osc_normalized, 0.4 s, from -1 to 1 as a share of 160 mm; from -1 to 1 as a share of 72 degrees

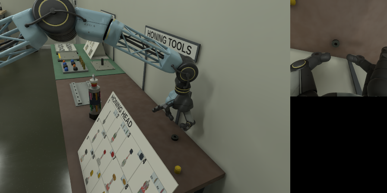R 694 -631 87, 11 -1 -99, 41 91 3, 44, tips 0 -34 158, 30 125 157, 0 33 160, -30 125 157. Camera 15 -759 580, 80 36 -48, 45 -89 9

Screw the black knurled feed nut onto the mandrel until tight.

[-0.004, -0.040, -0.312, 0.001, -0.001, 0.031, 0.43, 0.000, 0.000, 0.000, 0.000, 0.000, 0.000, 0.000, 0.000, 0.000, 0.000, 0.000, 0.000]
